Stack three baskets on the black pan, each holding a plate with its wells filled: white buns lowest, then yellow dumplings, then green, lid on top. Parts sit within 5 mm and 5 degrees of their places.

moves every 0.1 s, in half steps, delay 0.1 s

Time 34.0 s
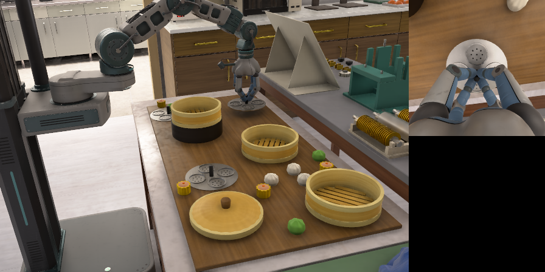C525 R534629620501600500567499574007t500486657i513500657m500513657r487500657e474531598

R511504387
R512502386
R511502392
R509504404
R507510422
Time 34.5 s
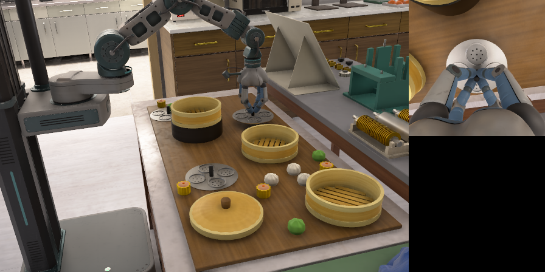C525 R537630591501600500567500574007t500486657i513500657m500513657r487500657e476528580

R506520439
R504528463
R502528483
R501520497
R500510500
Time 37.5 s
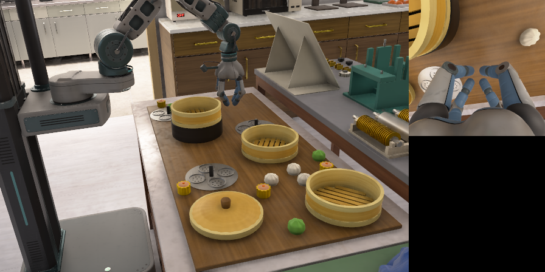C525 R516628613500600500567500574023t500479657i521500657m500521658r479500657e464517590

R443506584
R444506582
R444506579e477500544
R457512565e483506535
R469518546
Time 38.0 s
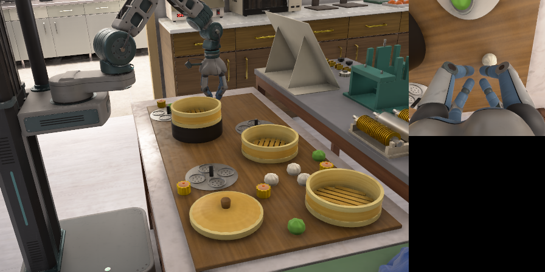C525 R502629633500600500567500574023t500479657i521500657m500521658r479500657e457515603

R484512523
hold
hold
hold
R500502500
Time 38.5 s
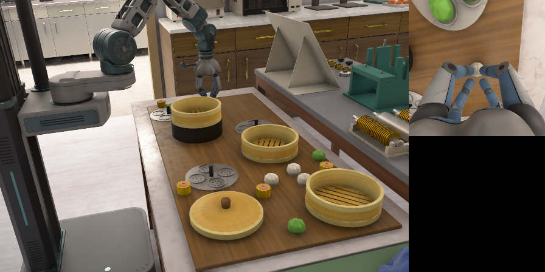C525 R496632641500600500567500574023t500479657i521500657m500521658r479500657e456516607

R500510500t500489500i511500500m500511500r489500500
R500524500
R500534500
R500538500
R502530499
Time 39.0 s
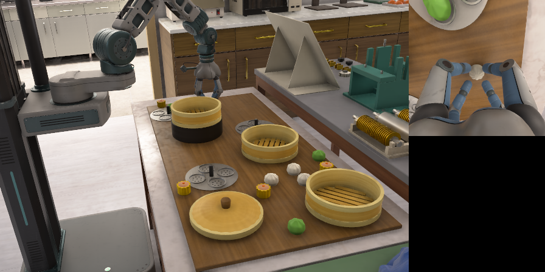C525 R496636641500600500567500574043t500469657i530500657m500531658r470500657e458519609

hold
R500502500
hold
hold
Rt500505500i494500500m500494500r505500500
Rt500511500i488500500m500488500r511500500
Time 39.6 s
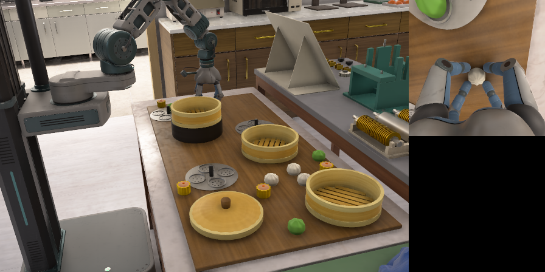C525 R496640641500600500567500574045t500468657i532500657m500532658r468500657e459521610

Rt500511500i488500500m500488500r511500500
Rt500508500i492500500m500492500
Rt500502498i496500497m500495497r504500497
Rt500504497i492500495m500492495r508500495
R500500500
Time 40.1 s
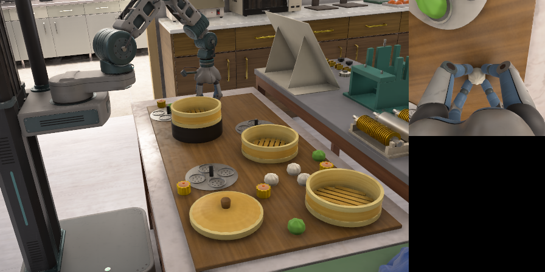C525 R496640641500600500567500574033t500474659i526500659m500526659r473500659e459520610

R500488500
R502472496i493500497r507500497
R513460486
R525454471
R544464449
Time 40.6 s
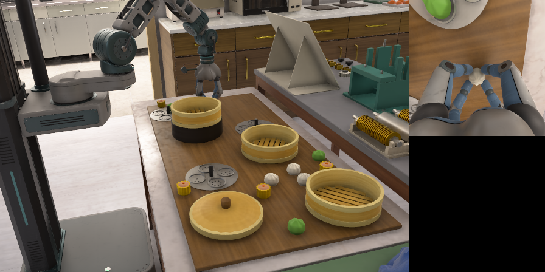C525 R497635640500600500567500574032t500474657i525500657m500525657r474500657e458518608

R559478431
R568486423
R568488423
R567488421
R567488421
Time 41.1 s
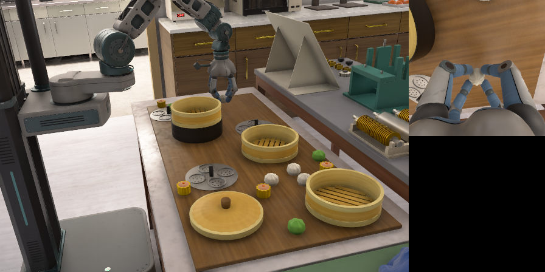C525 R510629625500600500567500574032t500475657i525500657m500525657r474500657e463518596

R567486421
R567486424
R567486424
R568488423
R568488423
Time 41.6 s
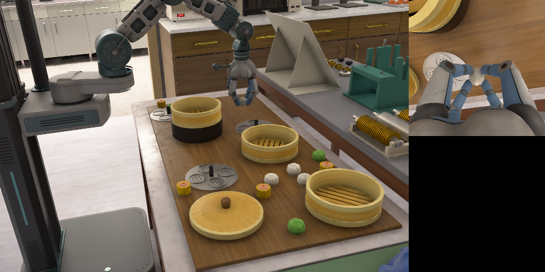C525 R530625602500600500567500574031t500475657i525500657m500525657r474500657e471522584

R567488424
R562494427
R553506436
R536524458
R520536479
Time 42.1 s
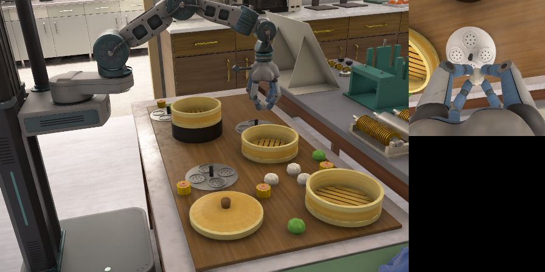C525 R546623582500600500567500574031t500475657i525500657m500525657r474500657e479533575

R509528492
hold
hold
hold
hold
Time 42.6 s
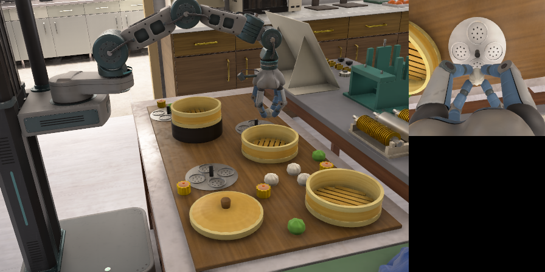C525 R549628580500600500567500574031t500475657i525500657m500525657r474500657e482538574

R499518503
R499534503
R499540503
R500536500
R500530500
